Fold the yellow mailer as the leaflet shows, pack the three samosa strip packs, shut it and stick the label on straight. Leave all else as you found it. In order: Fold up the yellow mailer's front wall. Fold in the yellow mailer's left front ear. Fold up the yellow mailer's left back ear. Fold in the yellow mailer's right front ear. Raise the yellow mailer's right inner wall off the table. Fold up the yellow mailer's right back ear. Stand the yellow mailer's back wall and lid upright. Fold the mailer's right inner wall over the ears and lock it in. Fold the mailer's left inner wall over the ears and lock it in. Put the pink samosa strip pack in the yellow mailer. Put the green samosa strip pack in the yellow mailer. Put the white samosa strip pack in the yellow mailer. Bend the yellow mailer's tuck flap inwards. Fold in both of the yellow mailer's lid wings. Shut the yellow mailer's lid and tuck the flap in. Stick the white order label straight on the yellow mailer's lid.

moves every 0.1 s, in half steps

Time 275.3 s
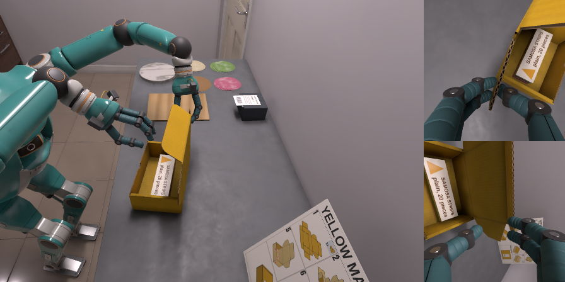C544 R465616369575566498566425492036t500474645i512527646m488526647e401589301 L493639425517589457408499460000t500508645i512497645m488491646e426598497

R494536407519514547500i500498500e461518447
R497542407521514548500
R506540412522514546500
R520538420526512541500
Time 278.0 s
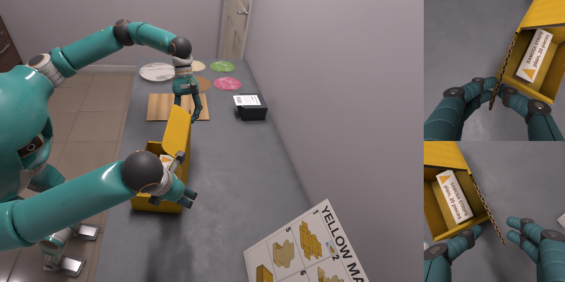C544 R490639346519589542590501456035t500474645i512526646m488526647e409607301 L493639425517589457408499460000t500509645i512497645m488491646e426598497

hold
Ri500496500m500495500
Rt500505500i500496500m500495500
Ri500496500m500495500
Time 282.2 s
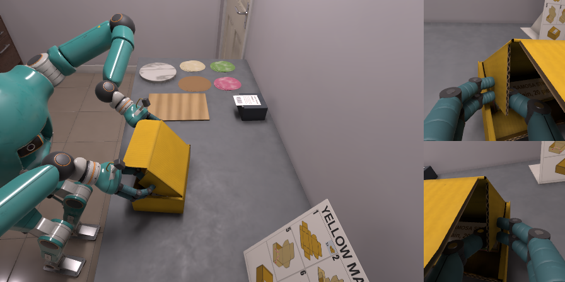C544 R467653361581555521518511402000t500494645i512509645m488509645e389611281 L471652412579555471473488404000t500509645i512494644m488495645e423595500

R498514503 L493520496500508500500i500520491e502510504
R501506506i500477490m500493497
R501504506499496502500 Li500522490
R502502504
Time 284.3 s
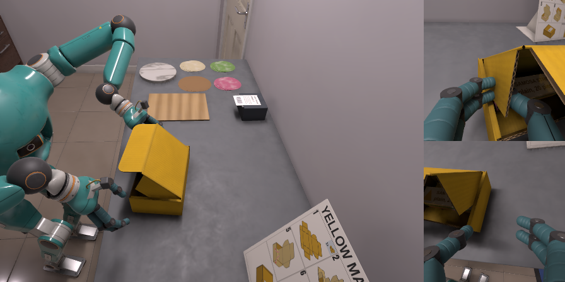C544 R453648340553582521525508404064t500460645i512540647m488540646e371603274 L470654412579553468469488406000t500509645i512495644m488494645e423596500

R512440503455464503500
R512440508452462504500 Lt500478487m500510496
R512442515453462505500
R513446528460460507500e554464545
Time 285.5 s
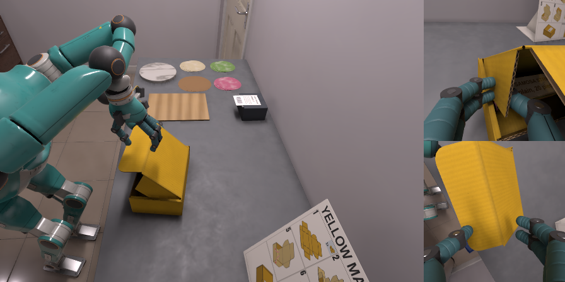C544 R462623378514599502597487482063t500459645i512540647m488540647e412586320 L470654412579553468469488406000t500509645i512495644m488494645e423596500

R512508573494474513500
R508520553497486505500
R504530541
R504534534
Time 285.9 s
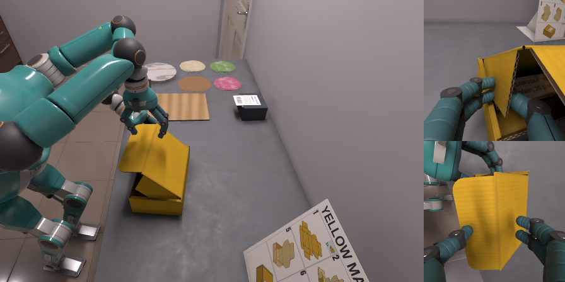C544 R463626391507600499600493496063t500459645i512540647m488540647e417588334 L470654412579553468469488406000t500509645i512495644m488494645e423596500

R504530527
R501522520
hold
R501502503
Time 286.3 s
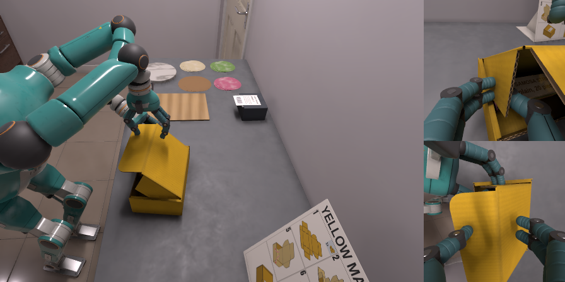C544 R464632396507600499600493496063t500459645i512540647m488539647e418590337 L470654412578553468469488406000t500509645i512495644m488494645e423596500

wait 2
R501500498 Lt500477486i500519491m500509496
hold
R502500497
hold
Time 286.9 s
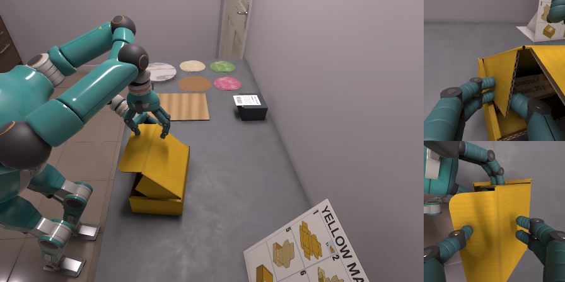C544 R464631396507600500600493496063t500459645i512540647m488540647e418590337 L470654412578553468469488406000t500509645i512495644m488494645e423596500

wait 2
Lt500485493i500512496m500505498
L503502499t500497499i500502500m500501500
Lt500501500i500499500m500499500
L500502500t500502500i500498500m500498500
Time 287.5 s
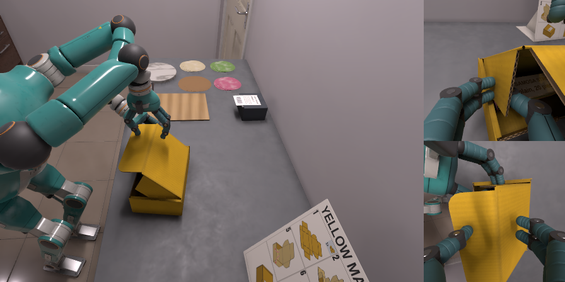C544 R464631396507600500600493496063t500459645i512540647m488539647e418590337 L470654412578553467469488406000t500511646i512494644m488493646e423596501

L482500502502500508500t500503499i500497500m500496500
R500502500 L462500506502500518500t500506499i500493500m500492500
R498502499 L450498514502500526500t500513499i500484501m500486500
L447498525502500530500t500510500i500487502m500488501e468474529
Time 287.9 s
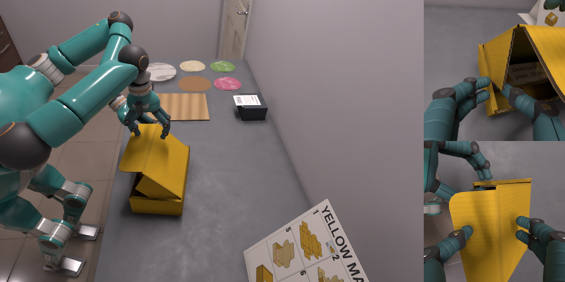C544 R464632396507600500600493496063t500459645i512540647m488539647e418590336 L460654414569565468471484406020t500520645i512483645m488483646e421593503

R500504500 L466494554502500530500m500491501e448484559
R500506500 L492494584500500529500e431504586
L516496585498502528500
R499504502500498500500 L534498564494504527500i500499500
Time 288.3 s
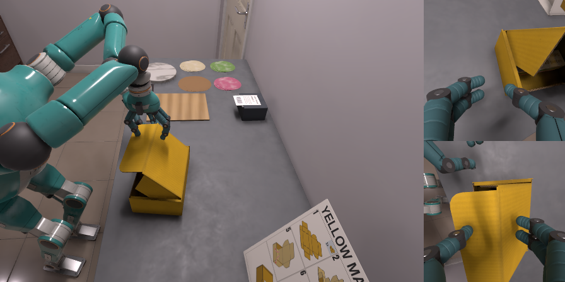C544 R464632396507600500600493496063t500459645i512540647m488539647e418590336 L459653429556576467474479406029t500524645i512478646m488478647e407593518

R500506500 L560504525485506526500
R501506498 L585510494479506524500
R501506498 L601514478477508523500
R501506498 L603514472477508521500e557522454
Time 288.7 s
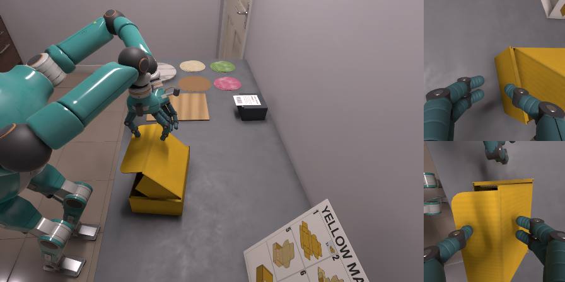C544 R464634396507600500600493496064t500459645i512540647m488539647e419591336 L478656429537580452475458412029t500524645i512477646m488477647e411597518

L603514472476506522500e560532449
R500504500 L604512471476508522500
R500506500 L596516468477508521500
R500506500500498500500 L586520461477506516500
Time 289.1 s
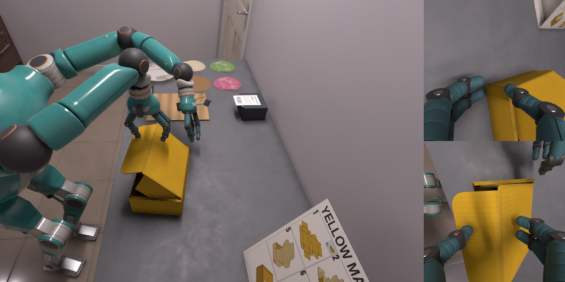C544 R464634396507600500600493496064t500459645i512540647m488539647e419591336 L497659423522575438479442422029t500524645i512477646m488477647e425607505

R500510500 L557528444483504511500
R500514500 L528538425488502504500
R503528499 L505540417492500502500
R508540498499500497500 L492538425493500500500
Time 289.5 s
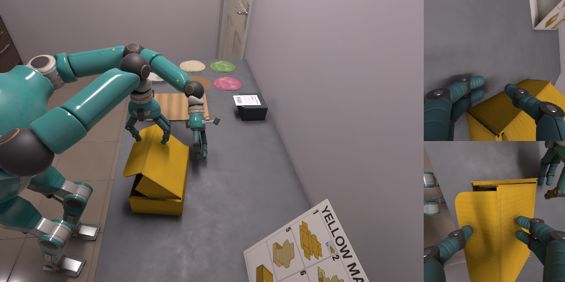C544 R464639396507600500600493497064t500459645i512540647m488539647e419593335 L504667405516569429480432429029t500524645i512477646m488477647e434618491

R516546498499500494500 L481522453e502500489
R520546499500500493500 L474508485e495488511
R520542499501500491500 L483500501
R518542498501500488500t500503501
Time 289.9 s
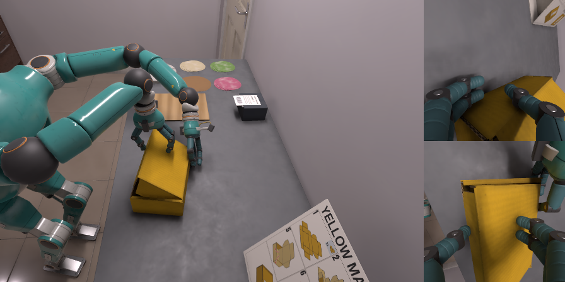C544 R468648396512599500599488497066t500457645i512540647m488540647e421598334 L500669402516568429480432430029t500524645i512477646m488477647e434618491

R506532499498500477500e496500478
R488528499498500470500t500504500i500497500m500497500e489490469
R483520501500500471500t500507499i500495499m500495499
R487514501499500480500
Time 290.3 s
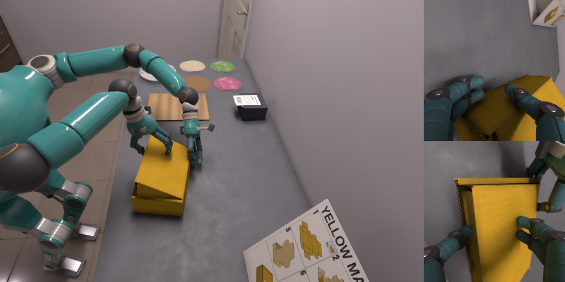C544 R466653396529596499596471497065t500458646i512540647m488539647e419597328 L500669401516568429480432430029t500524645i512477646m488477647e434617491

R494506501499500490500i500494499
R497502501i500495500m500495500 L500500500
hold
hold
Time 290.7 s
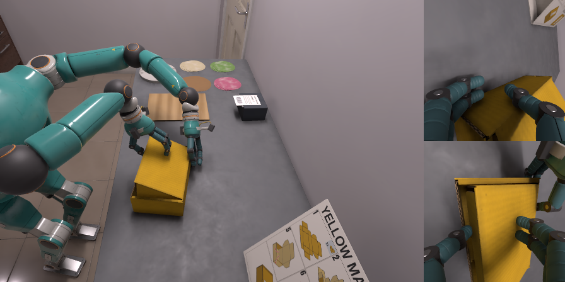C544 R466653396534594499594466497063t500459645i512539646m488539646e419596327 L500669401516568429480432430029t500524645i512477646m488477647e434617491

R497506498500502507500t500502500i500497500m500497500
R492512497501504517500t500501500i500498500m500498500
R487518498502502530500t500501500m500498500
R484522499502502537500t500503500i500496500m500496500
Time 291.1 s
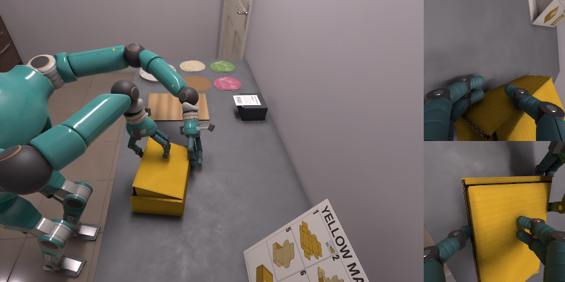C544 R464656395520598499598480495065t500459645i512541647m488540646e420598328 L500669402516568429480432430029t500524645i512477646m488477647e434617491

R481524499501502534500t500505500i500494500m500494500 L505496503
R478522500502500526500t500499500i500499500m500499500 L509488511503500499500
R478520500501500517500t500499500m500501500 L522470532506502499500
R482518502500500514500t500498500 L533456551508504498500
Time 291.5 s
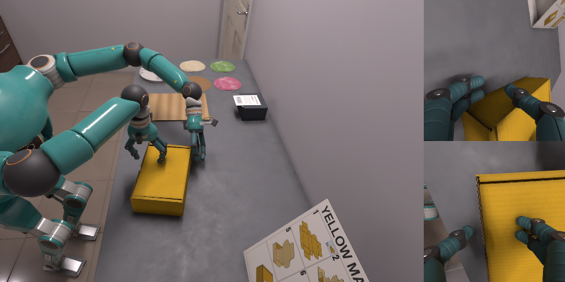C544 R459659395504600500600496495064t500460645i512542646m488540646e422602330 L504665407516570431479434428029t500524645i512477646m488477647e434616491

R487516501m500501500 L519458551515510496500
R503500499499500497500i500496500 L495510489497500501500
Ri500493501
R504500501501500503500 L496516488496496502500
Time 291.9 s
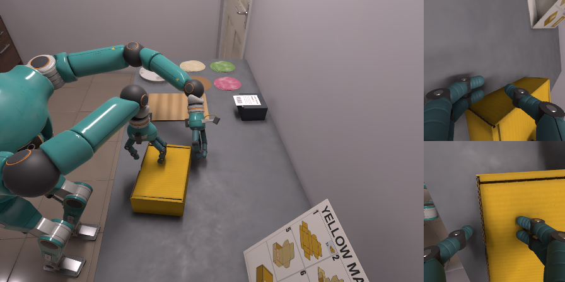C544 R459659395505600500600495494064t500460645i512540646m488540646e422602330 L504665407515570430479434428029t500524645i512477646m488477647e434616490

Ri500499500 L500496500
hold
R497504501 L501496506503502499500
R492510502499498504500i500499500 L500476536517514492500
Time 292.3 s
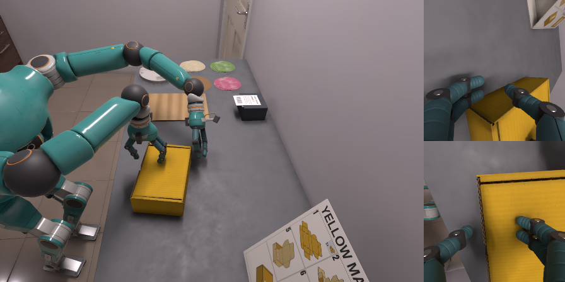C544 R459659395504600500600496494064t500460645i512540646m488540646e422602330 L504664408515572432477436427029t500524645i512477646m488477647e434616491

R486514503499498509500 L494454566530526484500
R484496494499498504500 L477450574538534479500
R485472483499498497500i500495501m500496501 L459460569540540479500
R489442473499500487500m500497500 L451462563542542477500e471446529
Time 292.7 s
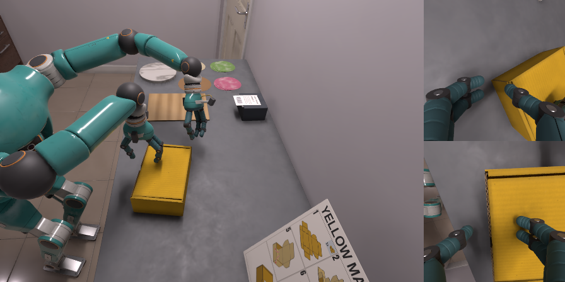C544 R457655393505600500600495495063t500460645i512539647m488540647e421601327 L498654424512586451448464423029t500524645i512477646m488477647e430606495

R487430472500500486500i500499500m500499500 L450464560540542476500e468448529
R491444477501500488500 L453468555536538478500
R496464485500500493500i500501500 L461474548533532483500
R497482493 L472484534524524489500
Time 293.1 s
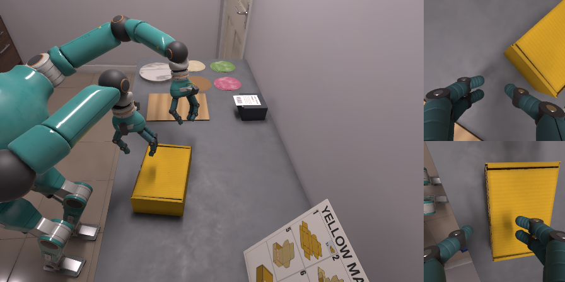C544 R455644389514599500599486495063t500460645i512539647m488539647e416594322 L488647436516595472425493434029t500524645i512477646m488477647e423596501

L484490521514514493500
L493496507505506496500
hold
L500500500
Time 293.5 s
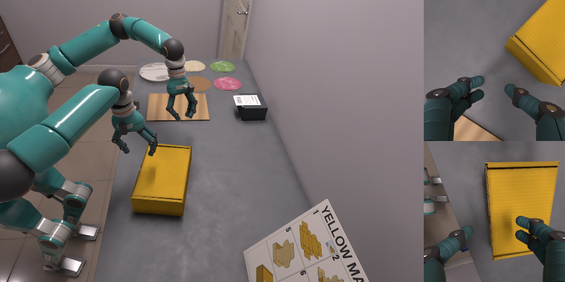C544 R455644388513599500599487495063t500460645i512539647m488539647e416594321 L487646438517595475422497437029t500524645i512477646m488477647e421595503

L500500500502500501500
hold
L500500500500500500500
R500500500498500499500
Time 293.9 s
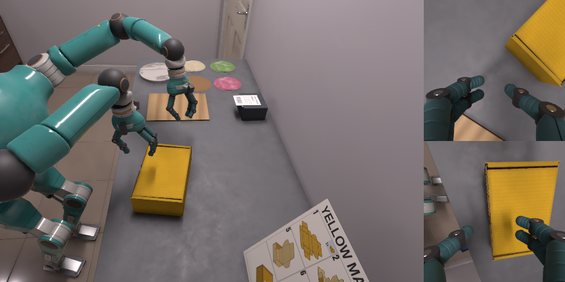C544 R455644388513599500599487495063t500460645i512539647m488539647e416594322 L487646438517595475422497437029t500524645i512477646m488477647e422595503

hold
R503500499500504500500t500508500i500492500m500492500 L504500505501502498500
R508498498502508501500t500503500i500498500m500498500 L513502513504504493500
R518498495503518499500t500511498i500491499m500492499 L525508531512506486500
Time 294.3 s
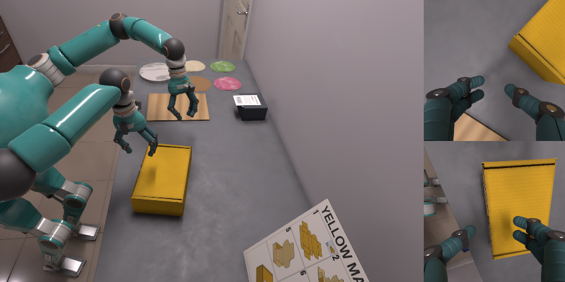C544 R456644388513599499599487492055t500464646i512536647m488535647e416594322 L488646440518595476421500439029t500524645i512477646m488477647e421595503

R529496493506532499500t500505500i500495500m500495500 L539512553519510479500
R539494492508544498500t500505500i500495500m500495500 L551516568523514472500
R547494491508552498500t500503500i500497500m500497500 L560518576527516467500e488502518
R551494488508556498500t500513497i500489498m500490498e502494516 L562518580529518467500
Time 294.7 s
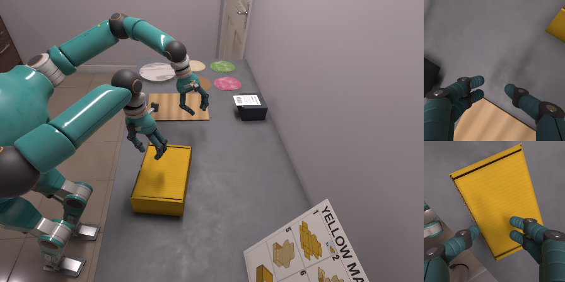C544 R466643386514599500589488456042t500471645i512530647m488530646e417594324 L501650456538592492418530451029t500524645i512477646m488477647e420596507

R552492487509558497500t500503500i500497500m500497500 L561516582530518465500
R552490487509558497500t500497501i500501500m500501500 L563518583529516464500
R552492487509558497500m500504501 L563520583529516464500
R554494488509558497500 L561520582530518465500
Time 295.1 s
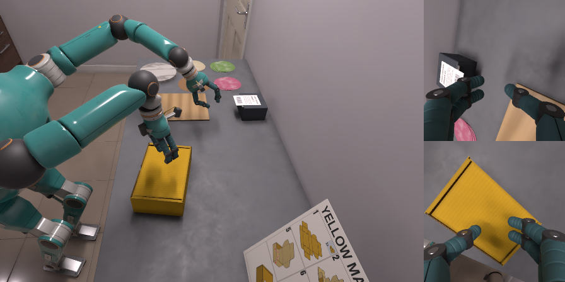C544 R477641383515599500561491421040t500471645i512528646m488528646e418594328 L515654475561579506425560472029t500524645i512477646m488477647e417599512

R554494488509558497500 L561520582529518467500
R551492488508558498500 L559522570524514471500
R551492488508558498500 L555528551517510478500e508518498
R548492489508552496500 L546528528508506488500
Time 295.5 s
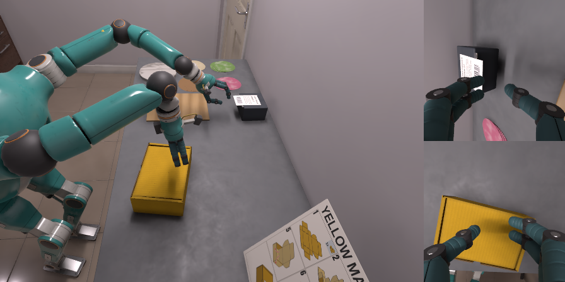C544 R489640381516599500521496402042t500470645i512529646m488529646e420595336 L528659489575565511436576490029t500524645i512477646m488477647e417604515

R543494490507546497500 L534524511503502495500
R532494492506536499500 L519516503
R519496496504524498500
R511498498501512498500
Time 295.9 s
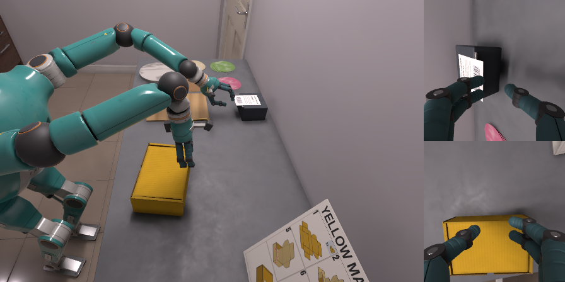C544 R495639379516599500498500400042t500470645i512529646m488529646e422596344 L531662490576564511436577491029t500524645i512477646m488477647e420607512

hold
hold
hold
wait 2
R499500502
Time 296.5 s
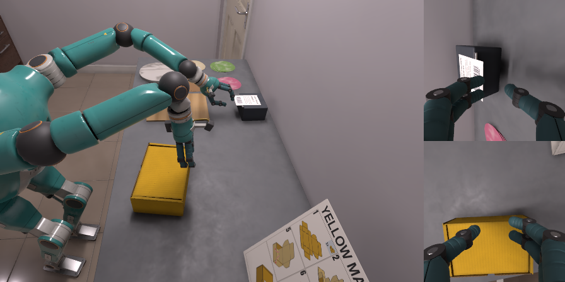C544 R496639379517599499496500400042t500470645i512529646m488529646e422597345 L531662490576564511436577491029t500524645i512477646m488477647e420607512

hold
hold
hold
L512500503
L526498508
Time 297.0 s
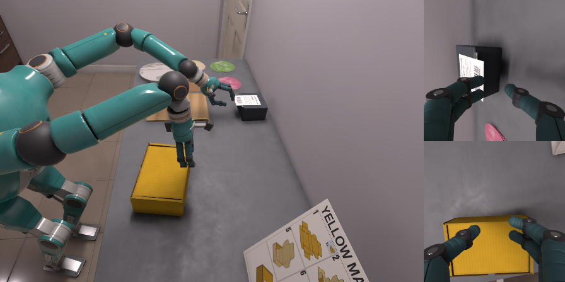C544 R495639379517599499496500400042t500470645i512529646m488529646e422597345 L532661490576564511436577491029t500524645i512477646m488477647e420607511

L536498507
L537498506
L533498505
L526500505
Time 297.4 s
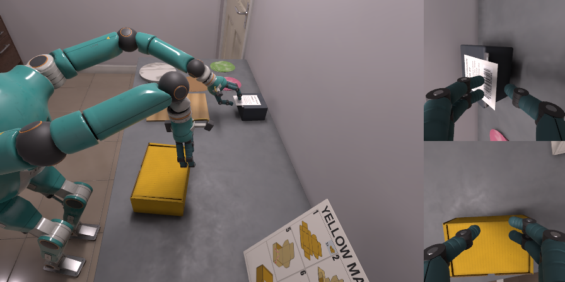C544 R495639379517599499496500400042t500470645i512529646m488529646e422597345 L540661492576564511436577491029t500524645i512477646m488477647e425609506

L512500503
hold
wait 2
Lt500496500i500503500m500504500
Lt500495500i500504500m500505500
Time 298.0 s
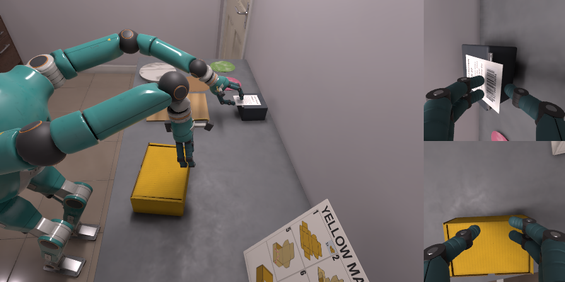C544 R495639379517599499496500400042t500470645i512529646m488529646e422597345 L541661492576564511436577491029t500524645i512477646m488477647e426610505

Lt500495500i500504500m500505500
Lt500495500i500504500m500505500
Lt500495500i500504500m500505500
Lt500495500i500504500m500505500
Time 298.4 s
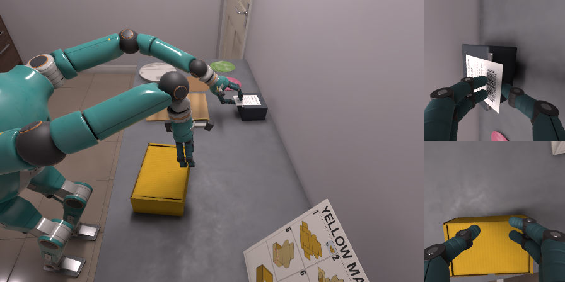C544 R495639379517599499496500400042t500470645i512529646m488529646e422597345 L541661492576564511436577491018t500517645i512482646m488483647e426610505

Lt500495500i500504500m500505500
Lt500495500i500504500m500505500
Lt500495500i500504500m500505500
Lt500495500i500504500m500506500
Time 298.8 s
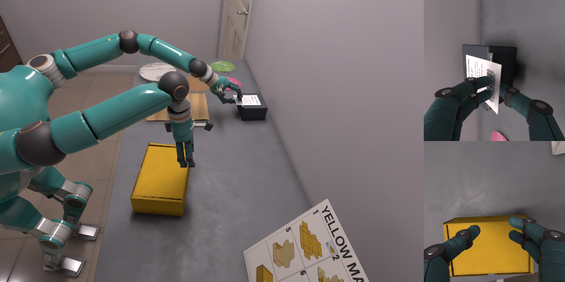C544 R495639379517599499496500400042t500470645i512529646m488529646e422597345 L541661492576564511436577491007t500511645i512487646m488489647e426610505

Lt500499500i500504500m500501499
Lt500501500i500504500m500500499
Li500505500
Lt500496498i500501499m500504499
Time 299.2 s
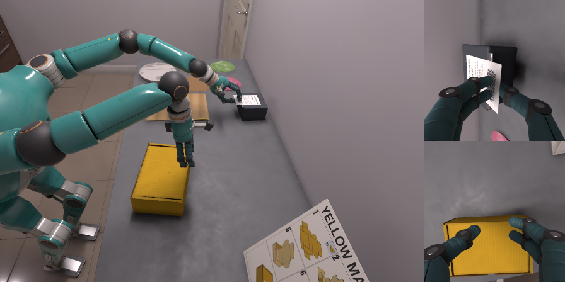C544 R495639379517599499496500400042t500470645i512529646m488529646e422597345 L541661492576564511436577491005t500511646i512490647m488489647e426610505

Lt500491496i500502498m500507498
Li500503498
Lt500493498i500504498m500507498
Lt500495498i500505498
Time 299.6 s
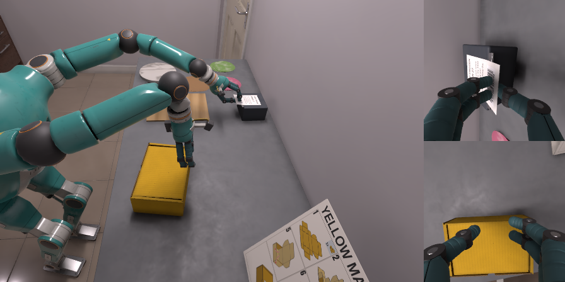C544 R495639379517599499496500400042t500470645i512529646m488529646e422597345 L541661492576564511437577491001t500508645i512490646m488490647e426610505

hold
L503498499
L503492499
L500478500m500507497
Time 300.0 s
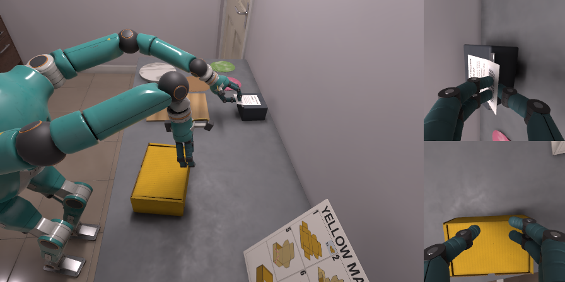C544 R495639379517599499496500400042t500470645i512529646m488529646e422597345 L541660492576564511437577491000t500507645i512491646m488491647e426610505

L500462500i500503499
L496448499501500496500
L496440499501500491500t500497499
L496434499501500488500i500503499m500504499
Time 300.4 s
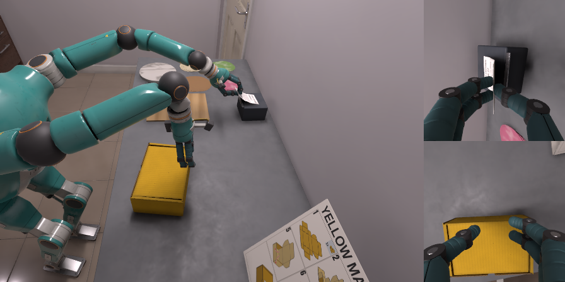C544 R495639379517599499496500400042t500470645i512529646m488529646e422597345 L541651492577562511438578492000t500506644i512491646m488493646e424606506

L493432496502500487500
L482440483502500487500
L471454468501500488500e477472516
L454476443500502493500
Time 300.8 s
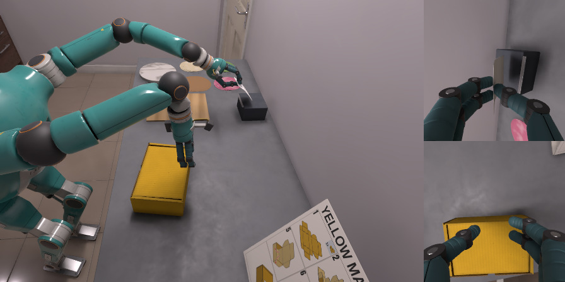C544 R495639379517599499496500400042t500470645i512529646m488529646e422597345 L537636488584554512447584492000t500507644i512492646m488493646e419600510

L439494418501504498500
L432502411501506498500
L432502411
L432502411500504500500
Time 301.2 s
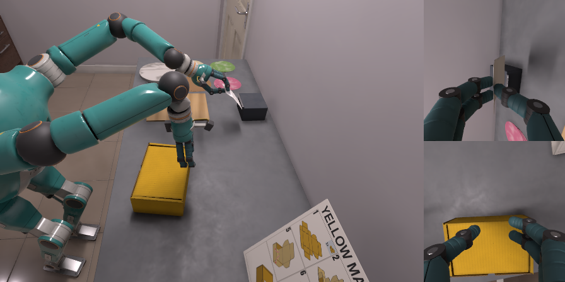C544 R495639379517599499496500400042t500470645i512529646m488529646e422597345 L523635469585552509449586494000t500507644i512492646m488493646e416597512

L431504408500506500500e503480485
L431504408500506500500
R500500500 L433504410
L433504410500504500500
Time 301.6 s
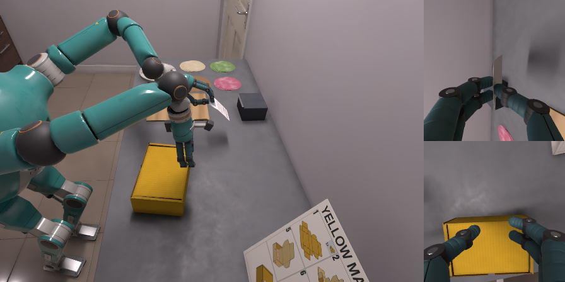C544 R495639379517599499496500400042t500470645i512529646m488529646e422597345 L508636449586551506449586496000t500507644i512492646m488493646e418594507

L433502410500506500500
L432502411
L433502410500504500500e522478442
L438504408500506500500e520476434
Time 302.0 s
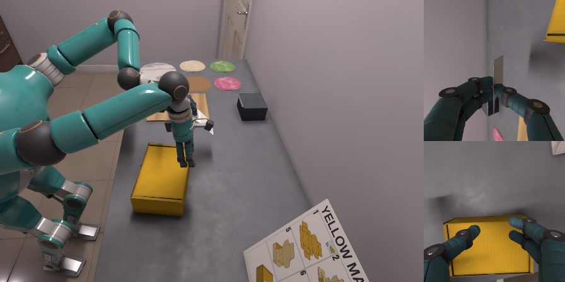C544 R495638380517599499496500400042t500470645i512529646m488529646e422596345 L493637429586551503449586498000t500507644i512492646m488493646e423590497

L441504405
L446504404502504501500
L448502401501506498500
L452502399
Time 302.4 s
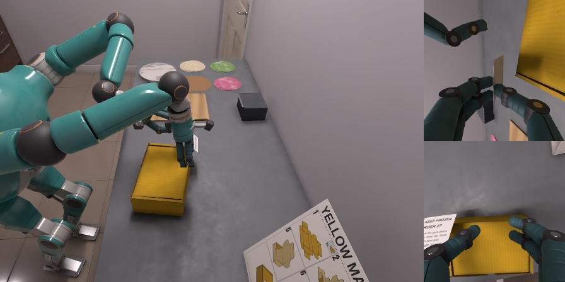C544 R495639379517599499496500400042t500470645i512529646m488529646e422597345 L481637407586550500450586500000t500507644i512492646m488493646e427587479

L456502396500504500500
L461502400500506500500e501494405
L466502410e496494413
L474502437500504500500t500497499m500505497
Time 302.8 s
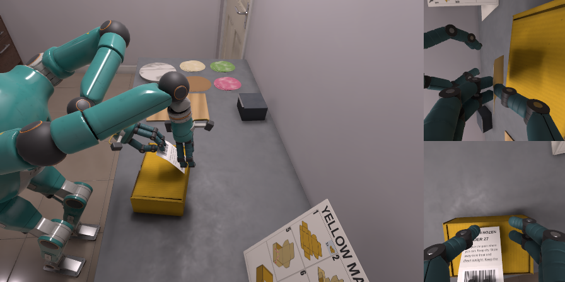C544 R495639379517599499496500400042t500470645i512529646m488529646e422597345 L473638387586550498450587502000t500507644i512492646m488493646e428586458

L485500461
L494500484
L498500496
L500500500
